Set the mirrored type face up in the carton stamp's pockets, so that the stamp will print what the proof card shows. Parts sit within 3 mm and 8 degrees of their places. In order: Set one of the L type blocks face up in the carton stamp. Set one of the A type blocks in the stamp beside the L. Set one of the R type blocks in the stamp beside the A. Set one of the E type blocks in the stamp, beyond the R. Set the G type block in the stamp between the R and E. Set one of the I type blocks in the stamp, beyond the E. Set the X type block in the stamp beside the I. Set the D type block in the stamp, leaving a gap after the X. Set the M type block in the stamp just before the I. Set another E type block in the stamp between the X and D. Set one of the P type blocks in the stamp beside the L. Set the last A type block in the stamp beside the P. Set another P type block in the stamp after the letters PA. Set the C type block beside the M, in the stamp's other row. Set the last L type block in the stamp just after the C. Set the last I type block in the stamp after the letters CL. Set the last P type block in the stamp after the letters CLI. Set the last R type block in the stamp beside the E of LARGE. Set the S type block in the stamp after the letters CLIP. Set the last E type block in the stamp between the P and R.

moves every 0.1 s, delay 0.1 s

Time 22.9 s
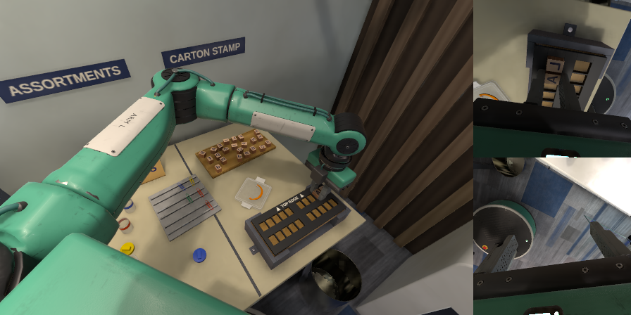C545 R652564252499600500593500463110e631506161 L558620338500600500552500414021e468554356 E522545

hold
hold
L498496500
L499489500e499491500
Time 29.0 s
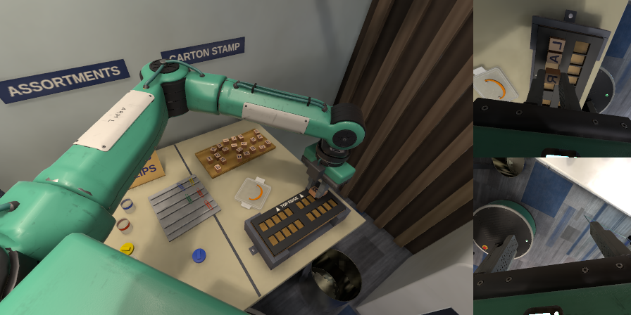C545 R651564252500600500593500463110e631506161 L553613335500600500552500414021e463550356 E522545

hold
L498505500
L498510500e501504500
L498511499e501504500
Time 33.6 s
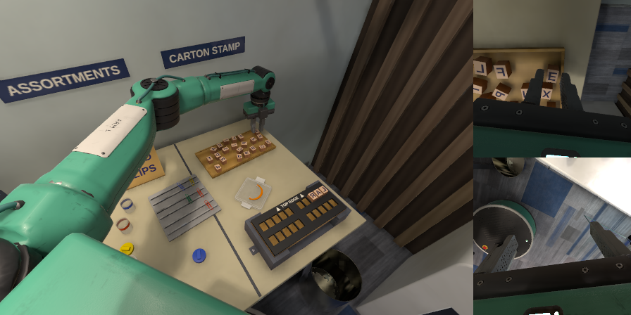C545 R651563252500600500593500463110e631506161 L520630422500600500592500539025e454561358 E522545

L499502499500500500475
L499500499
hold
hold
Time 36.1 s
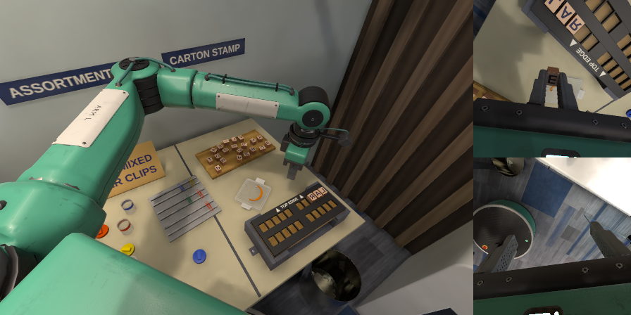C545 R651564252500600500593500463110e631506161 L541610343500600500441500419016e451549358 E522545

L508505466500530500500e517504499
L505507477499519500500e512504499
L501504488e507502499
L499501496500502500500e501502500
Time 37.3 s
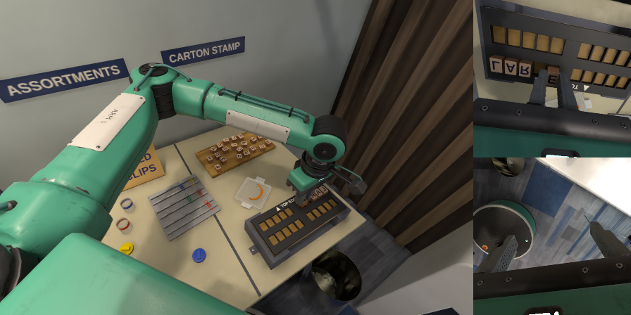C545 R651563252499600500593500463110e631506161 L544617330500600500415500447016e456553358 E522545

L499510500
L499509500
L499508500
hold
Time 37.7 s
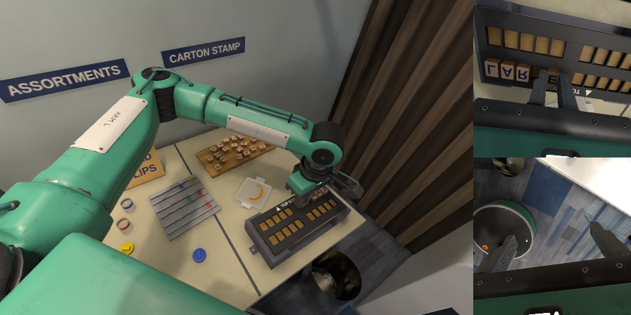C545 R651563252500600500593500463110e631506161 L545620331500600500415500447016e457555358 E522545

hold
hold
L499504500
L499500500500500500516
L499499500
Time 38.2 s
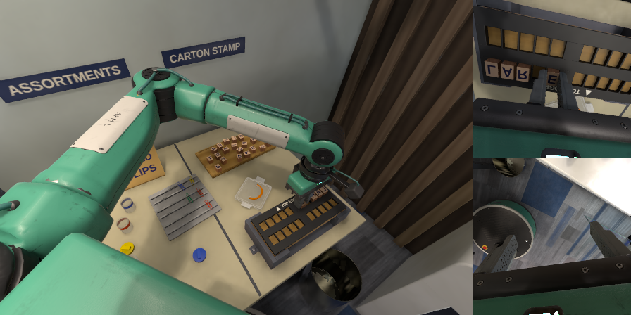C545 R652563252499600500593500463110e631506162 L545620331500600500415500448016e457554358 E522545

hold
hold
L499497499
L499489499
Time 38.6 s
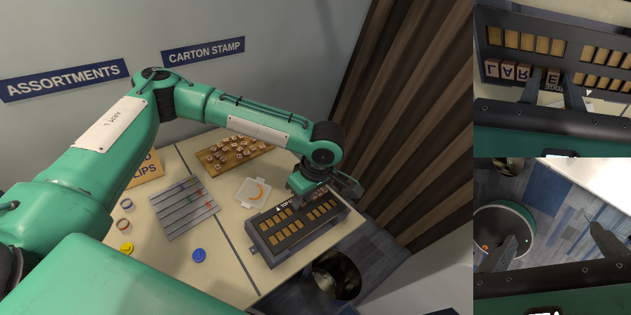C545 R651563252500600500593500463110e631506161 L544620330500600500415500448032e456554358 E522545

L499480501
L496474510500501500500
L492475522500502500496e487486501
L488481539500502500500e481488501
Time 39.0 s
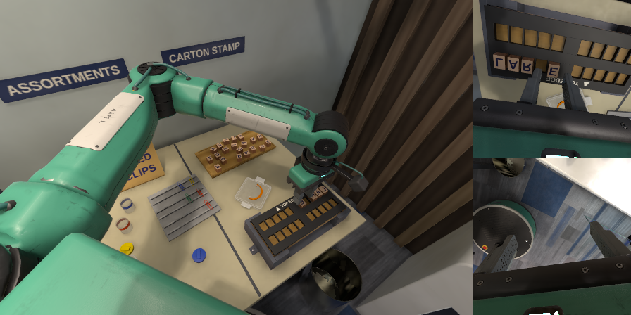C545 R651563252499600500593500463110e631506161 L544612333500600500414500448032e453549358 E522545

L484489552500503500500
L482497558500504500500
L482502559500505500500
L482507559500505500500e483504500
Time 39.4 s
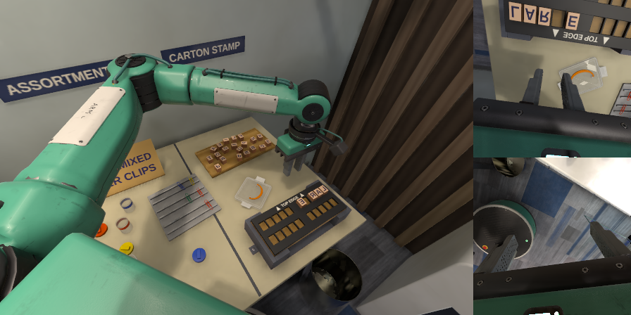C545 R651563252499600500593500463110e631506161 L537607355500600499412500453028e443549358 E522545

Re502498502 L482510559501505500500
L482513558501504500500
L482517556501504500500
L483523553500504500500
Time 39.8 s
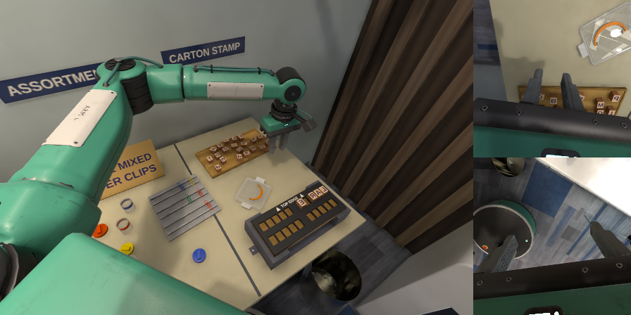C545 R652564252500600500593500463110e631506161 L530613380500600499409499459028e439552358 E522545

L485526548501504500500
L490526533501503500500
L494523518501502500500
L497514507
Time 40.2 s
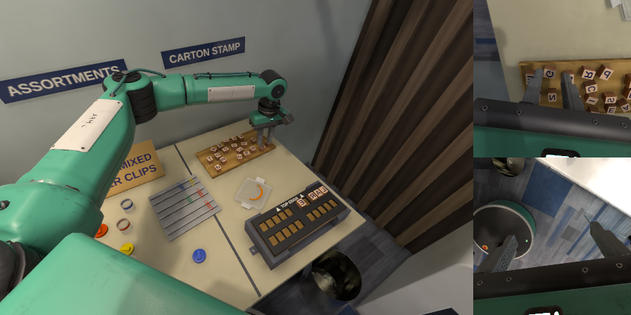C545 R652563252500600500593500463110e631506161 L524624397500600499407499464028e441558358 E522545

hold
hold
hold
L500504499
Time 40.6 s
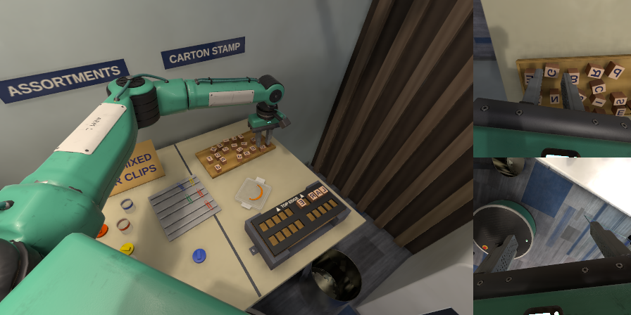C545 R651563252499600500593500463110e631506161 L524626398499600499407499464028e441559358 E522545

L499510499501500499500
L499511499
L499508500
L499505500
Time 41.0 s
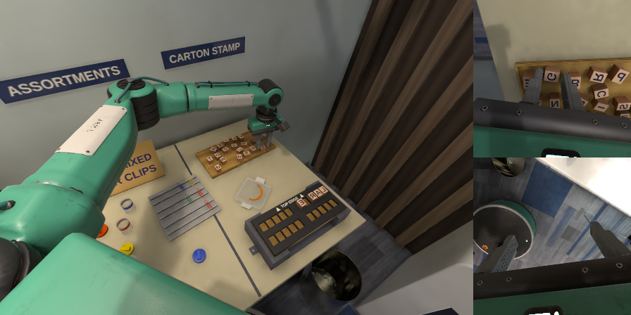C545 R651563252500600500593500463110e631506161 L524630398500600500407500464028e441561358 E522545

L499503499500500500472
hold
hold
hold
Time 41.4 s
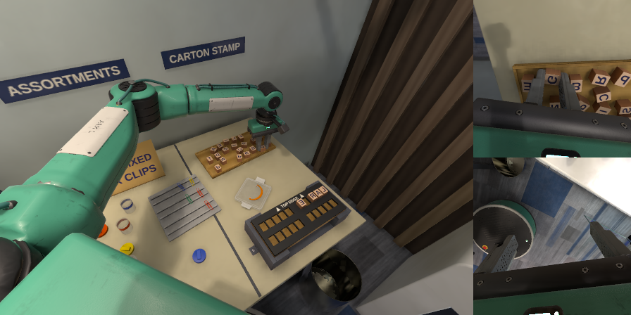C545 R651564252499600500593500463110e631506161 L524631398500600500407500464021e441562358 E522545

L499497500
L499488500
L500477498e501487501
L502469491500504500500
L505467482500510500500
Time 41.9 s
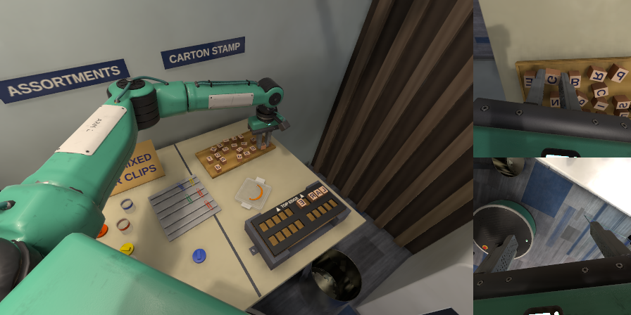C545 R651564252499600500593500463110e631506161 L524625397500600500407500465021e440558358 E522545

L511470467499520500500
L515475454499527500500
L519480447500532500500e507488500
L519485445500535500500
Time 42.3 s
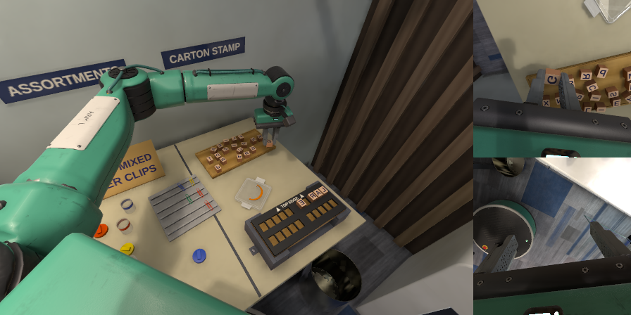C545 R652564252499600500593500463110e631506161 L530614383500600500400500495021e440552358 E522545

L520489444500536500500
L519493444499536500500
L519495444499536500500e522497499
Re502500502 L519497444499535500500
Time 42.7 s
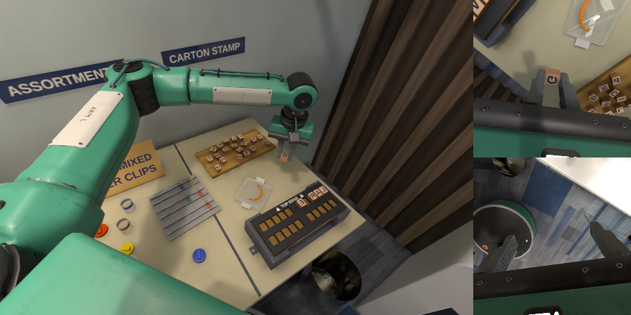C545 R651563252499600500593500463110e631507161 L539610359500600500411500547021e447550358 E522545

L519500445500533500500
L518502449500530499500
L513508460499522500500
L509507474499513500500
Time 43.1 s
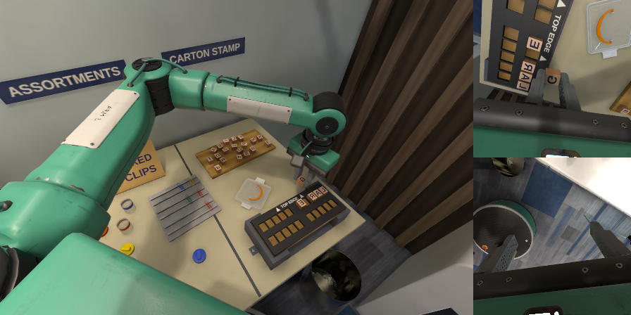C545 R651564252499600500593500463110e631506161 L547611337500600500442500581021e458550358 E522545

L504506486
L500502495500502499500
hold
hold
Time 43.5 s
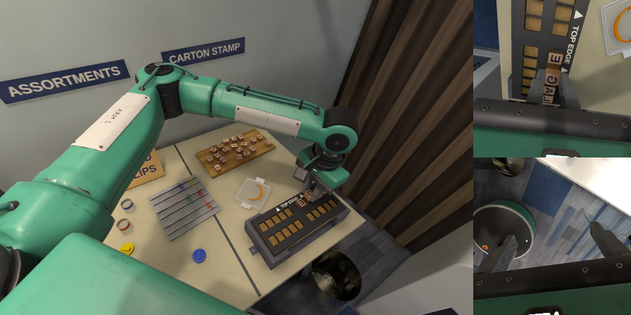C545 R651564252499600500593500463110e631506161 L549613332500600500449500586021e459552357 E522545

L499505500500499500500
L499511501500498501500
L499513501
L499510500
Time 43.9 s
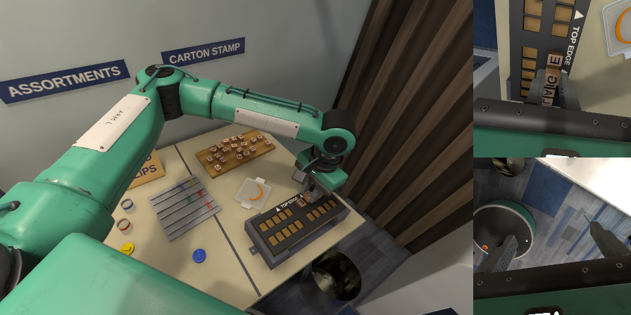C545 R651564252499600500593500463110e631506161 L549616333499600500447500585021e460554357 E522545

L499510499
L499511499
L499510499
L499509500
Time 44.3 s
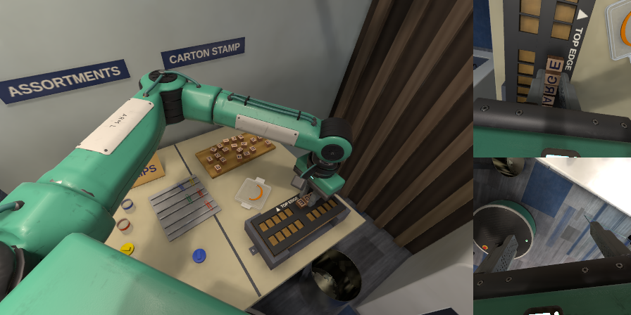C545 R651564252500600500593500463110e631506161 L549620333499600500447500585021e460556357 E522545

L499508500
hold
hold
hold
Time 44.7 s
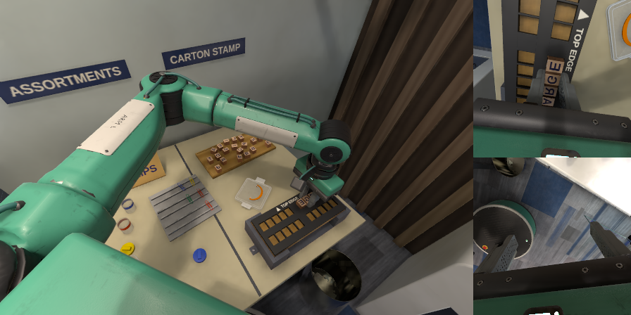C545 R652564252500600500593500463110e631506162 L549621333500600500447500585021e460556358 E522545

L499504500
L499500500500500500511
L499499500
L499498499
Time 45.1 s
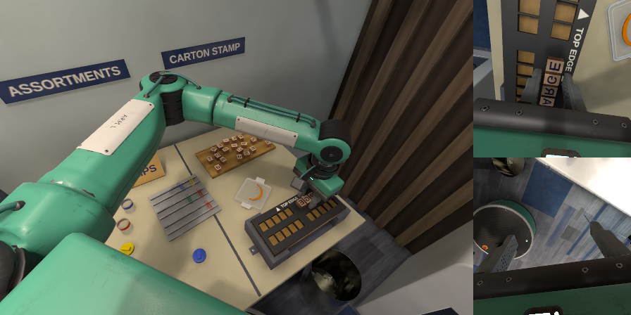C545 R651564252499600500593500463110e631506161 L549621333500600500447500585032e460556357 E522545

hold
L499497499
L499489500
L498479501500499500500
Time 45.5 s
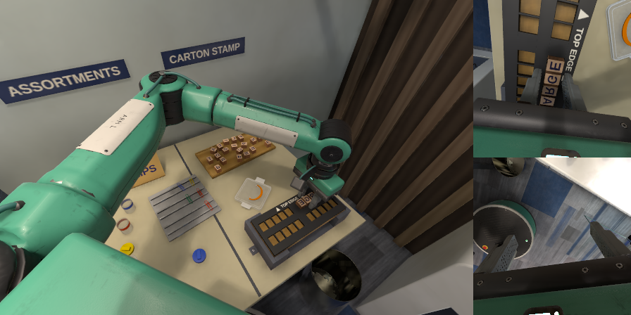C545 R651564252500600500593500463110e631506161 L549619333500600500447500585032e460555357 E522545

L492474509500496500500
L484476519500492500496
L474482533500486500500e469488503
L466488543500480500500
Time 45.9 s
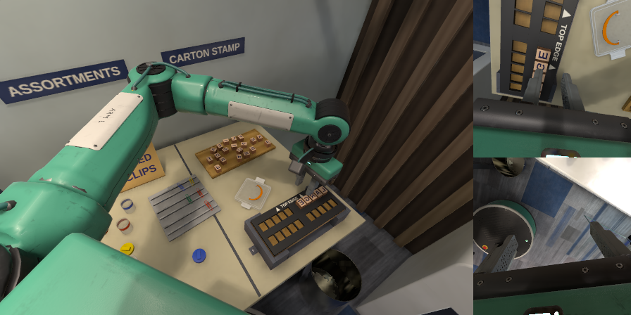C545 R651564252499600500593500463110e631506161 L543609341500600500438500578028e452550358 E522545

L462495549500475500500
L462500550500474500500
L462503550500474500500
L462505549500474500500e467502497
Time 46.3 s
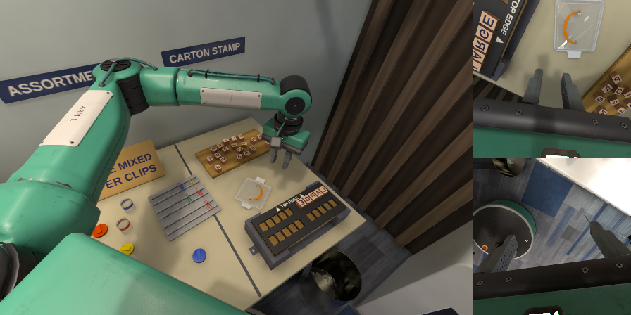C545 R651563252499600500593500463110e631506161 L527609362500600499414500550028e434551358 E522545

L463508548500474500500e469502496
L463510548500473500500e474505496
L463514548501473500500e478506496
L463516547501474500500
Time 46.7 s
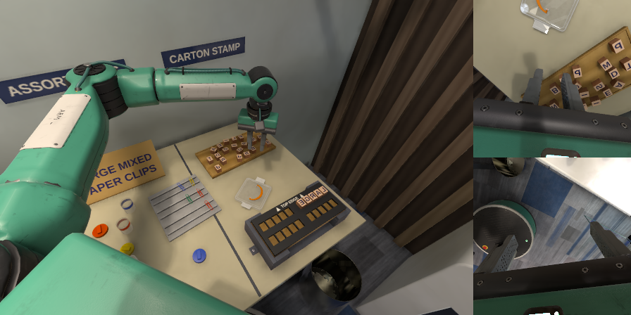C545 R652564252499600500593500463110e631506161 L511613382500600499401500513028e422552356 E522545

L465520545500476500500
L468523540500478500500
L477524529501484500500
L486522517501490500500
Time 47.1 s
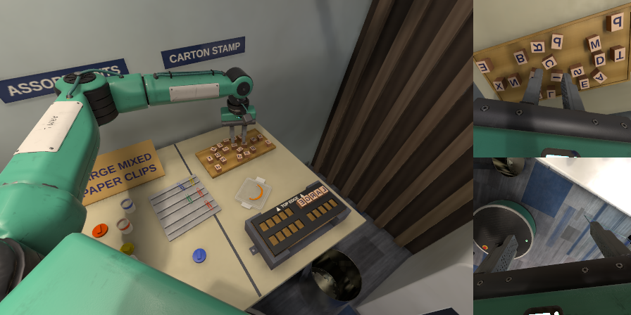C545 R652563252500600500593500463110e631506161 L498623398500600499402500482028e417557354 E522545

L495513506
L498504501
hold
hold
L500504499500499501500
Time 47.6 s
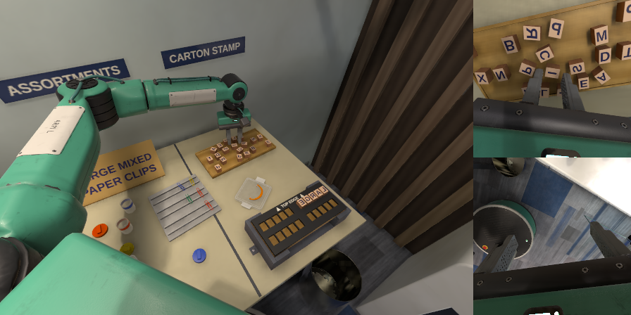C545 R652563252500600500593500463110e631506161 L497626400500600500402500478028e417559354 E522545

L500510500
L499511500
L499509499
L499505499
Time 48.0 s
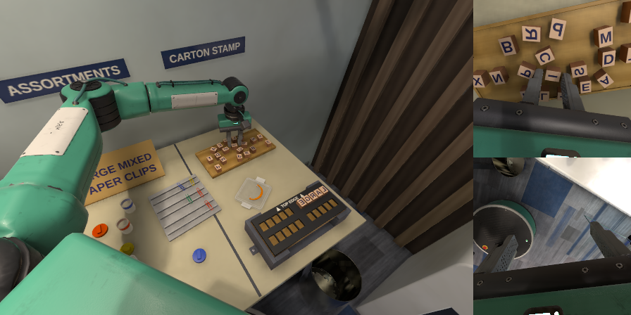C545 R652563252500600500593500463110e631506161 L497630400499600499403499477028e418561355 E522545

L500502499501500500472e501499500
Le501498500
hold
hold
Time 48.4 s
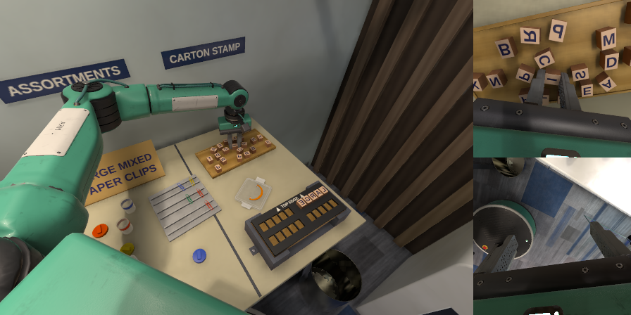C545 R652564252500600500593500463110e631506161 L497632400499600500403499477021e418561355 E522545

L499498500
L499488500
L499477498500499500500
L503469490500495499500
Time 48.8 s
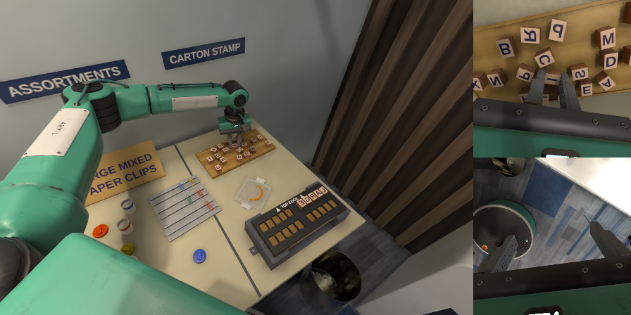C545 R652564252499600500593500463110e631506161 L497629400499600500403499477021e417559354 E522545

L507469479500488500500e497484500
L514471465500478500500
L519476453499469500500
L522482447499464500500
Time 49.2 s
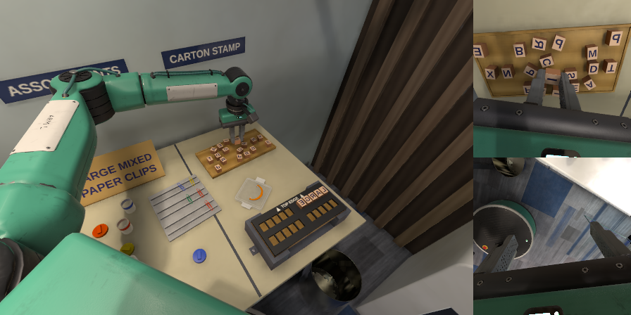C545 R652563252500600500593500463110e631506161 L502616390500600501411500455021e416553354 E522545

L522486445499461500500e508491502
L522489444499459499500
L523492443499458499500
L523494443499459500500
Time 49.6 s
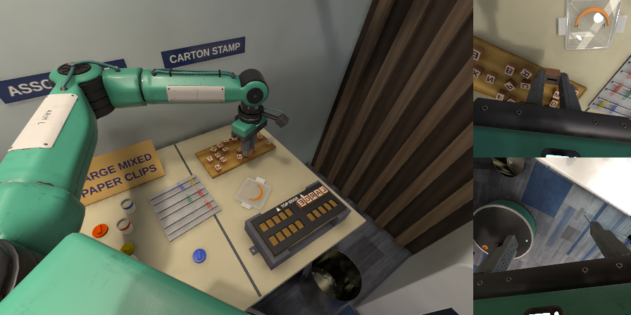C545 R652564252499600500593500463110e631506161 L512611367500600500449500414021e421550355 E522545

L524495442499459500500e527494505
L523497443499459500500
L522499443499459500500
L521501445499462500500
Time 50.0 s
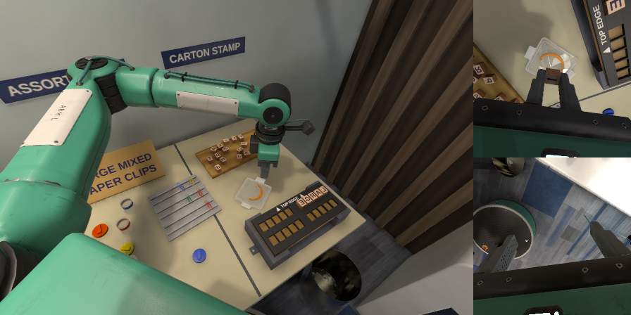C545 R652563252499600500593500463110e631506161 L522609343500600500507500400021e433548358 E522545

L520503449500466499500
L516506459500474499500
L510508472499483500500e523502500
L505506486499492500500
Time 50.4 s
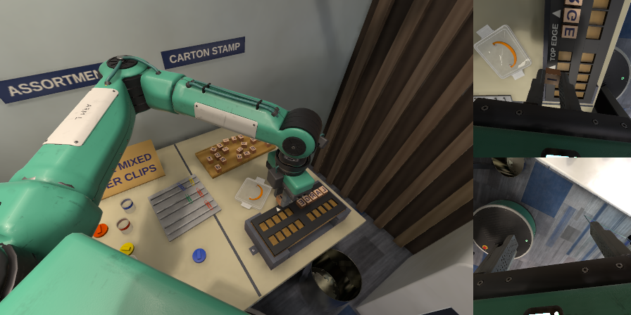C545 R651564252499600500593500463110e631506161 L530611324500600500548500412021e445549358 E522545

hold
hold
hold
hold
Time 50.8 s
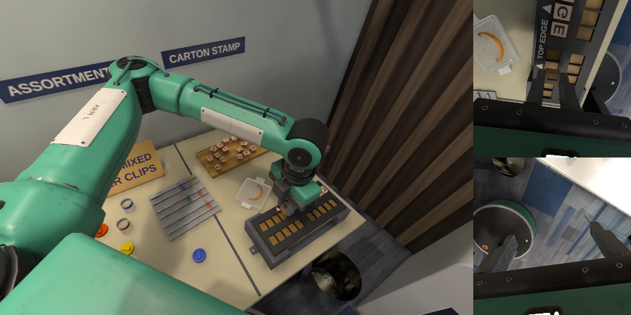C545 R651563252500600500593500463110e631506161 L531612322500600500552500415021e446549358 E522545

L499505500
L499511501
L498513500
L498511500
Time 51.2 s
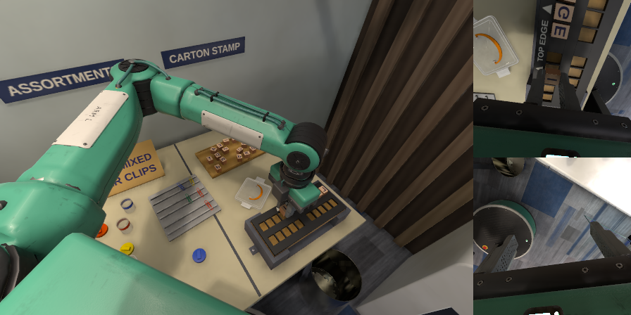C545 R651563252499600500593500463110e631506161 L531616322500600500552500415021e446551358 E522545

L499510500
L499511499
L499510499
L499510500
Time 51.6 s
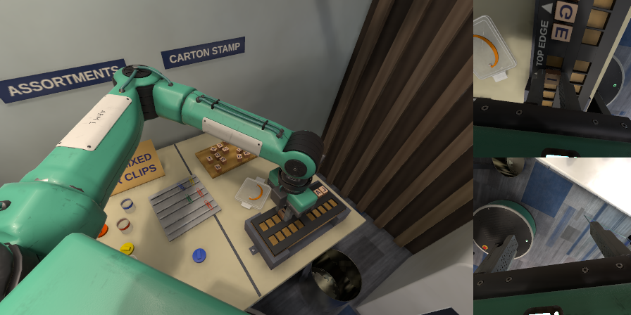C545 R651563252500600500593500463110e631506161 L531620322500600500552500415021e447554359 E522545

hold
hold
hold
hold
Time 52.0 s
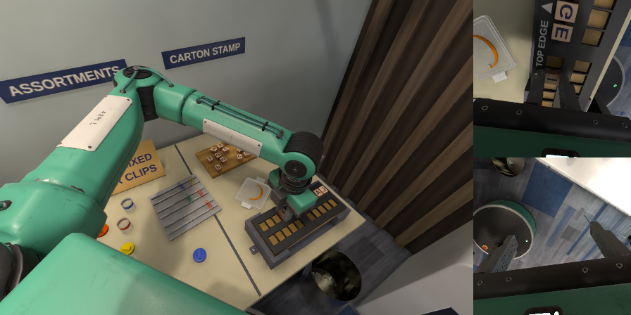C545 R652564252500600500593500463110e631506162 L531620323500600500552500415021e447554359 E522545

L499504500
L499500500500499500512
L499499500
hold
hold
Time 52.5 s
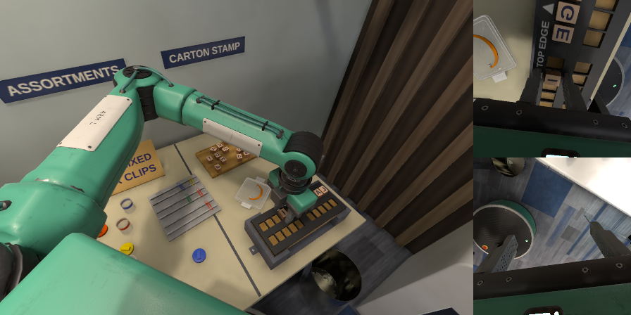C545 R651563252499600500593500463110e631506161 L531620322500600500553500415033e447554358 E522545

L499497499
L499489499
L499480502
L498474513500501500500
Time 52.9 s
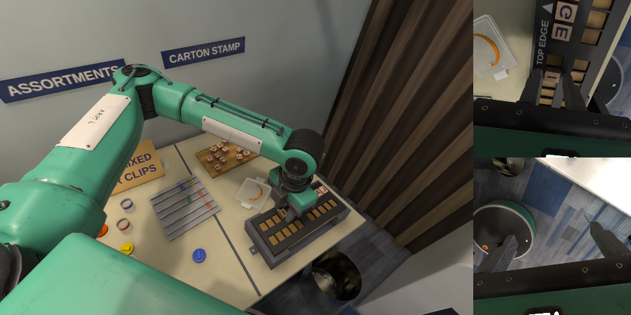C545 R651563252499600500593500463110e631506161 L531616322500600500553500415033e446552358 E522545

L497475527500501500497e485484500
L495482545500502500500
L494489558500503500500
L494496564500503500500
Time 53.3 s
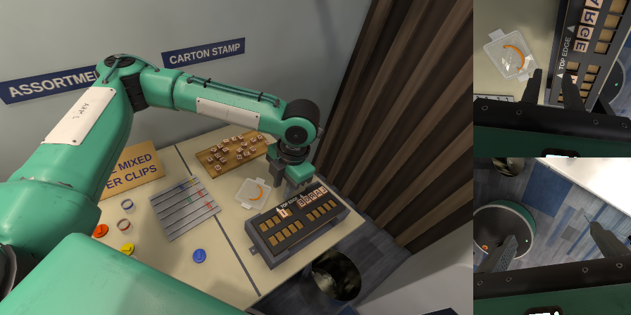C545 R651564252500600500593500463110e631506161 L529609340500600499550499413030e439548358 E522545

L494500565501503500500
L494503565501503500500e493503500
L494506565501503499500e498504500
L494508566501503499500e501504500
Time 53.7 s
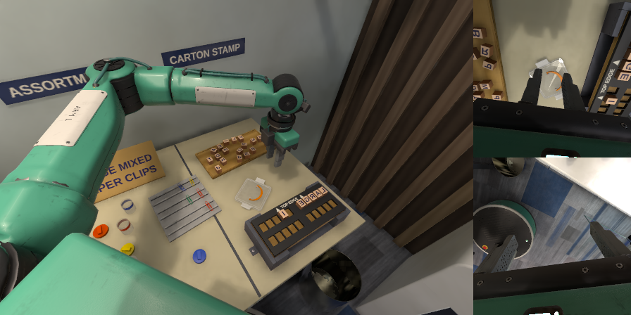C545 R652564252500600500593500463110e631506161 L527610367500600499546499411030e435550358 E522545

L494511566501504500500
L494512564501504500500
L494516563501503500500
L494520561501503500500
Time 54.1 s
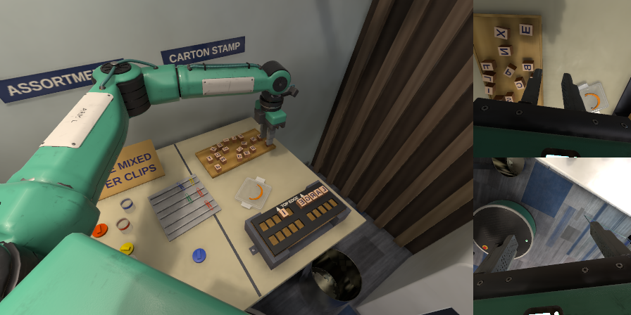C545 R652563252500600500593500463110e631506161 L524614395500600498542499409030e439553358 E522545

L495524556502503500500e528513501
L497526541502502500500
L498523525
L499515510501501500500
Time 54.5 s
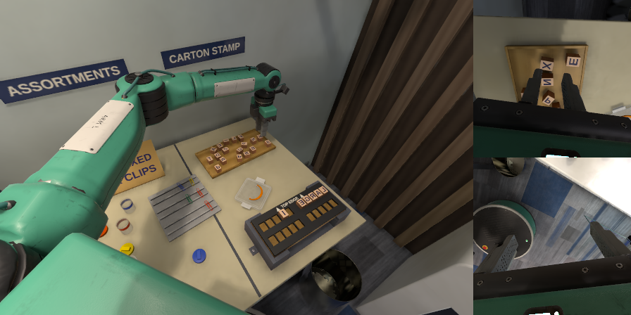C545 R651564252500600500593500463110e631506161 L522625413500600499539499408030e448559358 E522545

hold
hold
hold
L499505499
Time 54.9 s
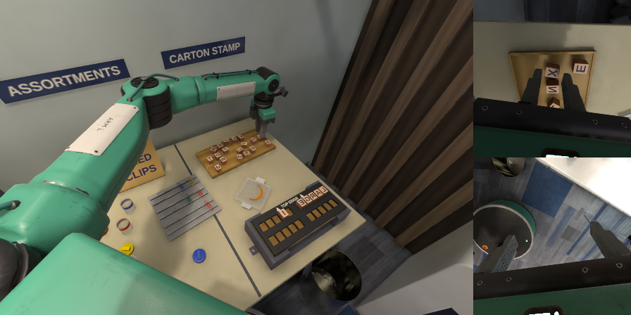C545 R651563252500600500593500463110e631506161 L522626413500600500538500408030e448560358 E522545

L499510499
L499511499
L499508499
L499505499
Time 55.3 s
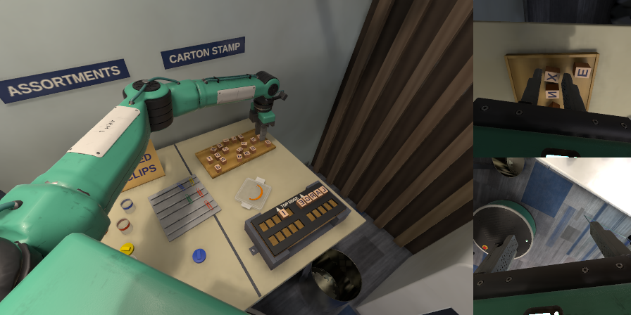C545 R651563252499600500593500463110e631506161 L522631413500600500538500408030e449562358 E522545

L499502500500500500470
L499501500
hold
hold
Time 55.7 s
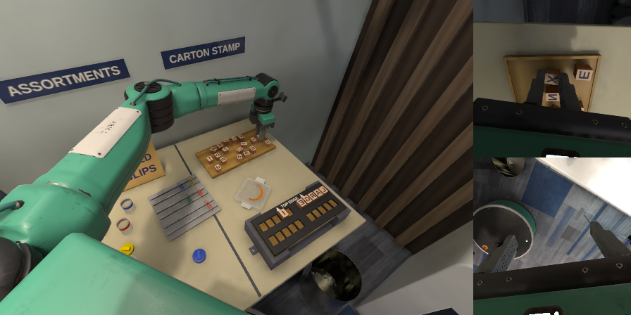C545 R651564252499600500593500463110e631506161 L522631414500600500538500408021e449562358 E522545

L499498499
L499488499
L499477498
L499471492501506499500e494483502
L500472483500515500500
